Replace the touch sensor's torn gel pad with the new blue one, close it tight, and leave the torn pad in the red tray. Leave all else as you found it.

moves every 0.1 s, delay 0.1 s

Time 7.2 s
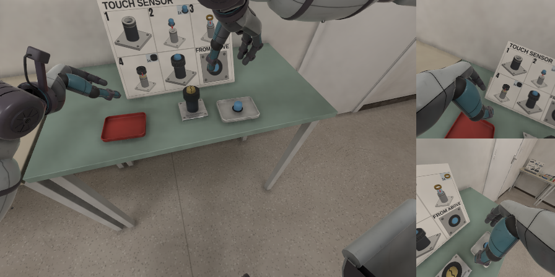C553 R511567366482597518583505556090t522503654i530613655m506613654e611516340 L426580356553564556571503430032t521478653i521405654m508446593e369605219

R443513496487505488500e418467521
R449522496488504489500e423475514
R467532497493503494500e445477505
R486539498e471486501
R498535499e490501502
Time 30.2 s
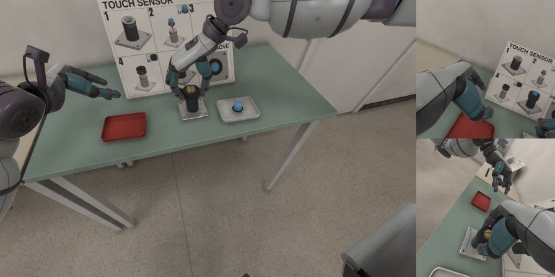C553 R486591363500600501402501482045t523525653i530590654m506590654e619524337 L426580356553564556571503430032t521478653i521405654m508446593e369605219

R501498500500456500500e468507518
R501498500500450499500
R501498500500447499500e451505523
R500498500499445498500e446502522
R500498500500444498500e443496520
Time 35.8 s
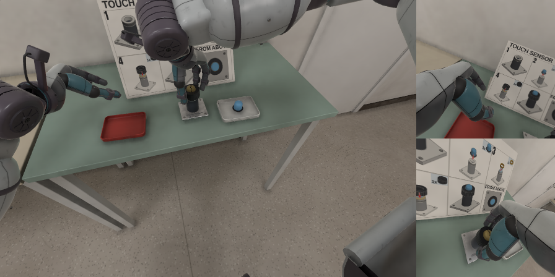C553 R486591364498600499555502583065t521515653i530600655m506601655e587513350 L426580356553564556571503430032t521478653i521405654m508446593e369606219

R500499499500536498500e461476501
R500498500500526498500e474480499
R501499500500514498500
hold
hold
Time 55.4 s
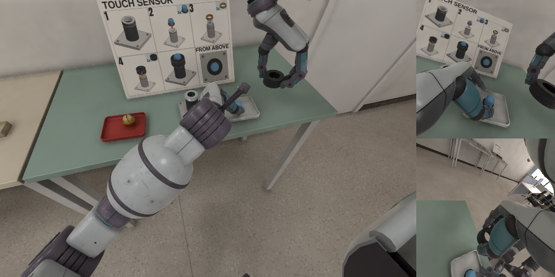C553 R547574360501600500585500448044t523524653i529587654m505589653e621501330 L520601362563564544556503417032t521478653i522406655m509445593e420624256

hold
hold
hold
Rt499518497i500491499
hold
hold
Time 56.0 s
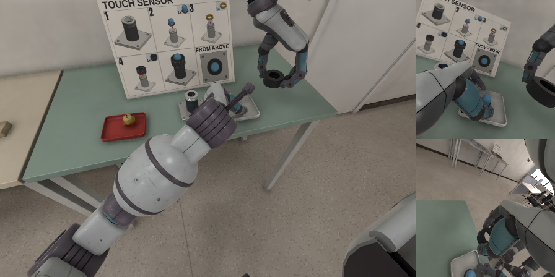C553 R547574360500600500585500448044t522524653i530588654m505589653e621501330 L522601363563564545556503417032t521478653i522406655m509445593e421624257

L501502499t500496500i500504500
L501503498t500493500i501507500
Lt500490500i501510500
Lt500489500i501511500
Lt500490500i501511500
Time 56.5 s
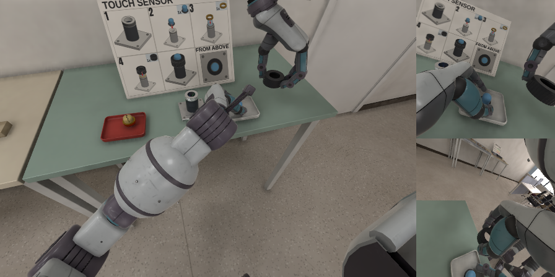C553 R547574360500600500585500448044t521524653i530587655m505589653e621501330 L522602362563564545556503417022t521472653i522412655m509445593e421625257

Lt500499499i500503499
Lt500495499i501506499m500501497
L501499500t500492498i501508498m500501496
L501496500t501492498
L500491500t501492498i501508498m500500496
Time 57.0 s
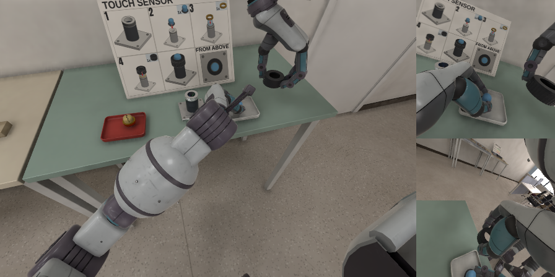C553 R547574360500600500585500448044t521524653i530587655m505589653e621501330 L522602362563564545556503417010t521464653i523422654m509446590e422625257

L499483500m500500496
L498474500499500500500m500500496e500489513
L490465500498499499500m500500496e497485517
L480461501497497498500e494484516
Rt501518497i500491498 L466462501496495497500m500500496e489485511
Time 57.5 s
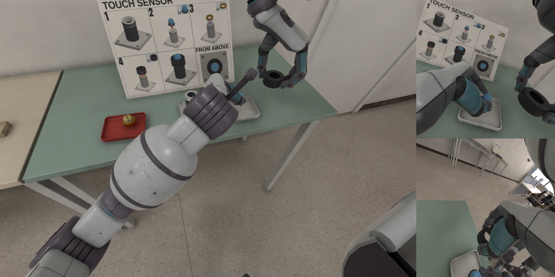C553 R547574360500600500585500448044t521524653i530587655m505589653e621501330 L520591362563564544556502417009t521463653i523422654m509446584e422621262

L456467501495493496500e485486506
L447481502494492495500m500499497e479491497
L444493502493491494500e463485493
L447501502493492495500e454479491
L455504502494493496500e463485488
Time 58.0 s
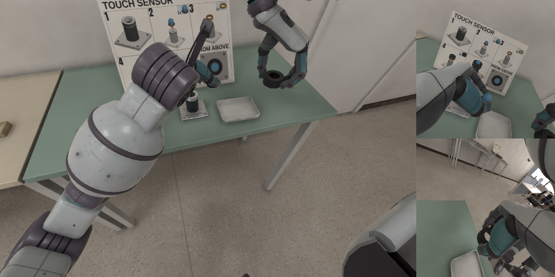C553 R547574360500600500585500448044t522524653i530587655m505589653e621501330 L497578363563563546566489426009t521463653i523422654m509445580e411614263

L472512501496496497500e481498486
L488519500498498499500e493507486
L497516500
L499508501
Rt502519497
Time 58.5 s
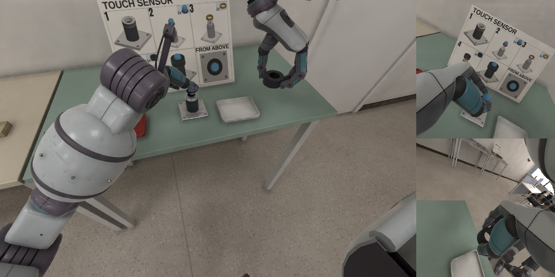C553 R547574360500600500585500448044t522524653i530587655m505589653e621501330 L483584364562563547571482431010t521463653i523422654m509445579e400613257

hold
hold
hold
hold
hold
L498502499
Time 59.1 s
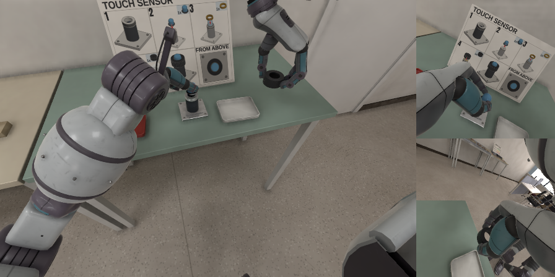C553 R547574360500600500585500448044t522524654i530587655m505589653e621501330 L483584364562563547571482432010t521463653i523422654m509445579e400613256

L498503499
L499503499
L500503500
L500503500
L500503500
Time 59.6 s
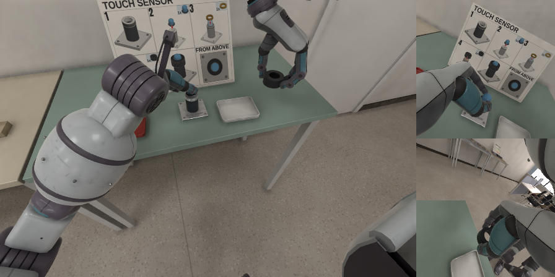C553 R547574360500600500585500448044t523524654i530587655m505589653e621501330 L483586364562563547571482431010t521463653i523422654m509445579e400614255

L500503500
L500500500
hold
hold
hold
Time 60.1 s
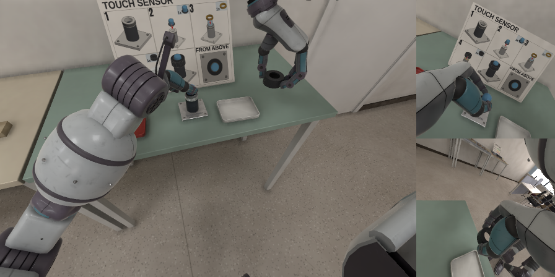C553 R547574360500600500585500448044t523524654i530587655m505589653e621501330 L483586364562563547571482431009t522463653i523422654m509445579e400614255

hold
hold
L500500501
L499500501
L497500502
L497500503
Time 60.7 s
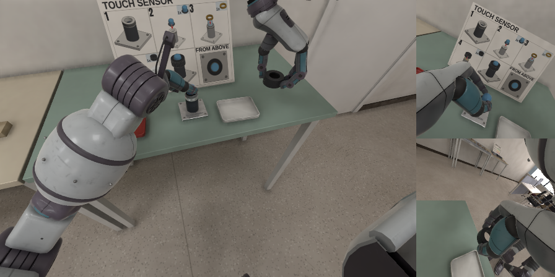C553 R547574360500600500585500448044t523524654i530587655m505589653e621501330 L483586364562563547571482431009t522463653i523422654m509445579e400614255

L497501503
L499502501503500503500
L501502499507500506500
L503503497508500508500
L503504497508500508500
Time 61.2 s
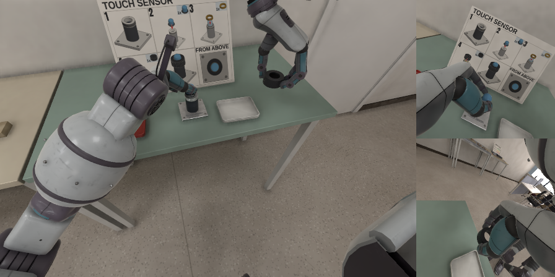C553 R547574360500600500585500448044t523524654i530587655m505589653e621501330 L482586365559563550571488431010t523464653i524423654m509445579e399614254

L503503497507500507500
L503503497505500505500
Le498500498
hold
L501502500
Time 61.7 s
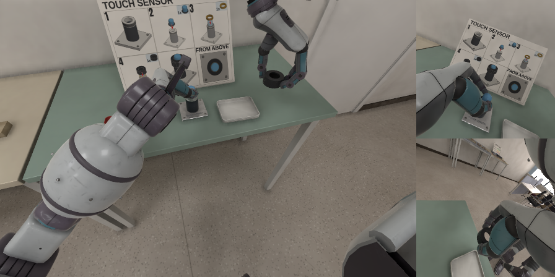C553 R547574360500600500585500448044t523524654i530587655m505589653e621501330 L483588363553564556571502430010t522464653i523422654m509445579e398615252

hold
hold
L500500500
hold
hold
hold
L500500500
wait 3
L501501500500498500500t500495499i501506499
L501502500500497500500t500498500i500502500
L501502500500497500500t500501500i500499500
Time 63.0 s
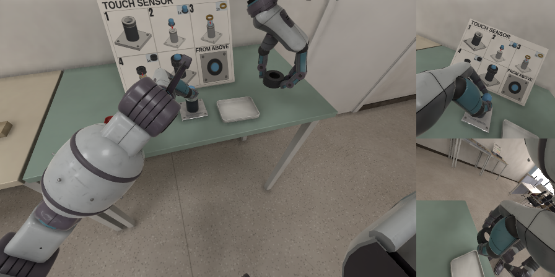C553 R547574360500600500585500448044t523524654i530587655m505589653e621501330 L483588363552564557573502431010t522464653i523422655m509445579e399615252

hold
L501502500500499500500t500501500i500499500
L500500500500499500500t500501500i500499500
L499497499t500504500i499497500
L497492497t500509500i499491500m500501504
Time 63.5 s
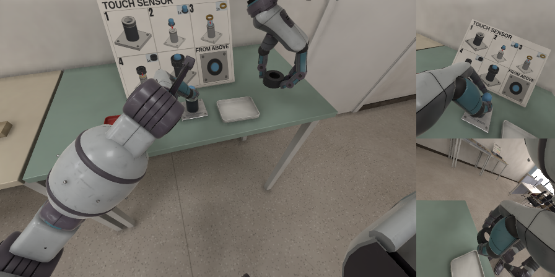C553 R547574360500600500585500448044t523524654i530587655m505589653e621501330 L483588363550564558574502433013t522466653i523420655m509445579e400616252

L494484494t500511500i499489500m500500507
L490476490t500510500i499489500m500500507e491489505
L479475485498499501500m500500508e483485502
L467478481497498502500m499500506e477485495
L456491478495496503500m499500505e472488483
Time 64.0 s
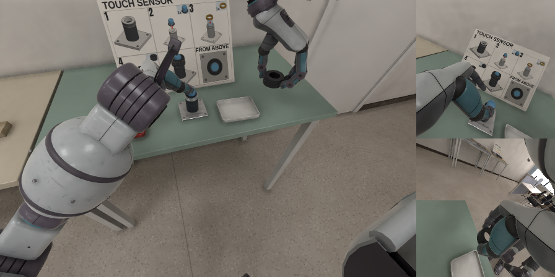C553 R547574360500600500585500448044t523524654i530587655m505589653e621501330 L476578358549565558575502434032t522478653i522406655m509446589e396612253

L449503476494495504500e469491473
L446511475493493504500m500500501e469494467
L446515476494492504500e471495465
L447516476494491504500e473495464
L448516476494490504500e475495463
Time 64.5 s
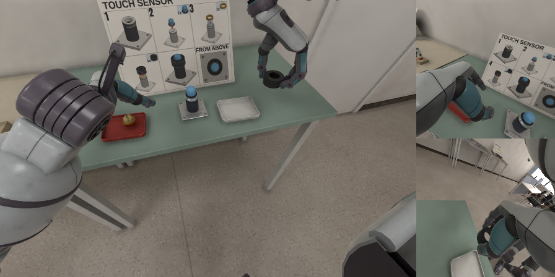C553 R547574360500600500585500448044t523524654i530587655m505589653e621501330 L449581345538573557582501443033t522479653i522405655m508446592e381608239

L451514478495491504500e478494465
L457514481496492504500e481494468
L469516486497494503500
L482518492498496502500
L492515496
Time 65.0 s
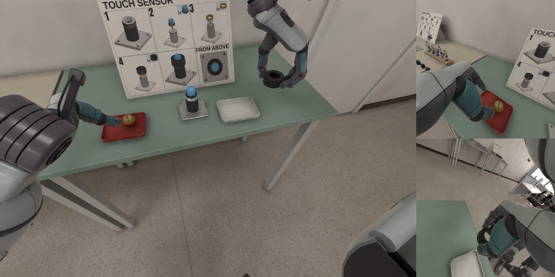C553 R547574360500600500585500448044t523524654i530587655m505589653e621501330 L427589335526579556589502455033t522479653i522405655m508446592e370606221

L497510499
L500505500
hold
hold
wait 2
L504504505
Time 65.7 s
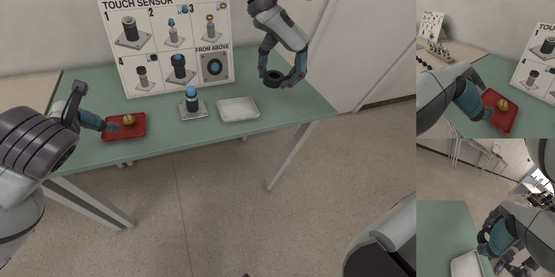C553 R547574360500600500585500448044t523524654i530587655m505589653e621501330 L425593335525579556590503456033t522479653i522405655m508446592e370607217

L509509511
L514515517e511507515
L516518521e513508517
L516517520e514508516
L513514516
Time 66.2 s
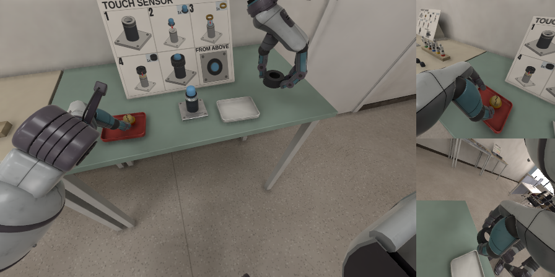C553 R547574360501600500585500448044t523524654i530587655m505589653e621501330 L430599341525579556590503456033t522479653i522405655m508446592e374610222

L508510510500500500500
L505506505
L502502502
hold
hold
